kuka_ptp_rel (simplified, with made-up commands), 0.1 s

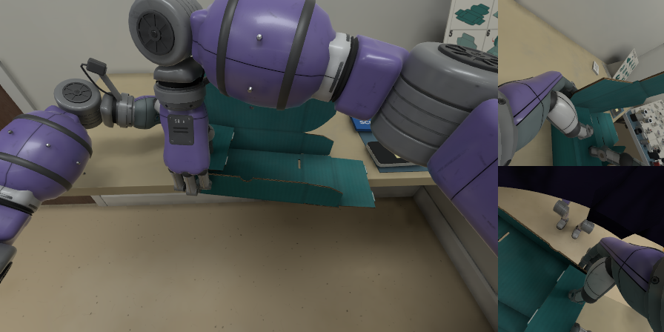R joints 123 3 -81 79 95 -98 -100, 504 75 827, 46 -2 -89, -89 7 -46, 47, tips 16 16 125, 20 78 126, 4 78 126, -12 79 122. L joints 81 32 -28 72 107 -71 30, 605 86 846, -40 -90 -18, -89 34 30, 50, tips 15 -14 125, 21 -79 126, 4 -80 126, -13 -82 121. Torso joints 262. Base. Head 0 47. Camera 208 0 1143, 68 0 -73, 0 -100 0

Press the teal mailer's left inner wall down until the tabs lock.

R: GRIP(48.1)
R: SET_thumb({thumb_x -1.0, thumb_y -0.5, thumb_z 0.1})
L: PTP_REL {A1 -0.12, A2 -0.06, A3 -0.02, A4 0.02, A5 -0.04, A6 0.09, A7 -0.09}
L: GRIP(49.8)
